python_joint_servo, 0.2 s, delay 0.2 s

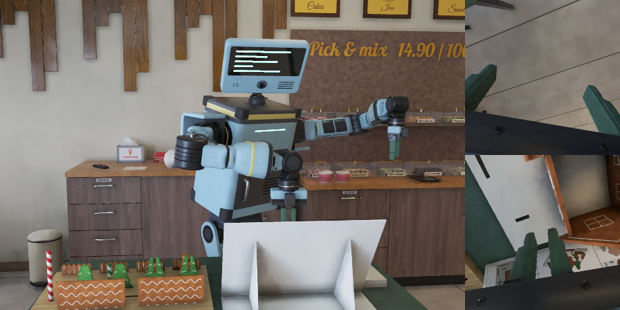R joints 99 49 -95 114 -96 84 -73, 418 -220 975, 0 1 -100, 67 74 0, 16. L joints 110 72 -78 102 97 -108 52, 415 432 1151, 0 -1 -100, -35 94 -1, 110. Torso joints 495. Base. Camera 1323 -1241 1367, -75 65 -12, 66 76 0
right.servo_j([1.726, 0.863, -1.651, 1.990, -1.668, 1.462, -1.278])
right.gripper.move(0.016)
left.servo_j([1.926, 1.257, -1.359, 1.784, 1.694, -1.888, 0.913])
left.gripper.move(0.110)
torso.move(0.495)
base.move(0.000, 0.000, 0.000)

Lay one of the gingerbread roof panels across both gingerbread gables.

right.servo_j([1.804, 1.086, -1.632, 2.035, -1.594, 1.520, -1.163])
right.gripper.move(0.028)
left.servo_j([1.928, 1.257, -1.358, 1.785, 1.694, -1.889, 0.914])
